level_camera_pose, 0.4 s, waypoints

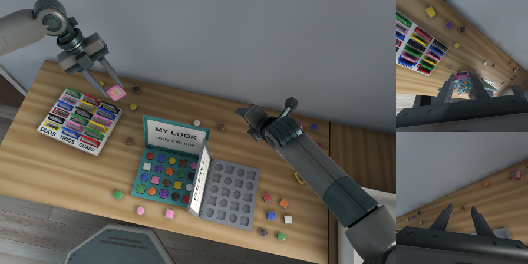R 219 782 369, -11 83 54, 72 44 -53, 58. L -217 744 443, 39 90 -20, 85 -26 46, 45. Camera 978, 7 93 37, 100 -7 0
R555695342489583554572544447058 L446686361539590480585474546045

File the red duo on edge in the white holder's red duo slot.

R581709346506589545574526439058 L422694367524596488597478513039
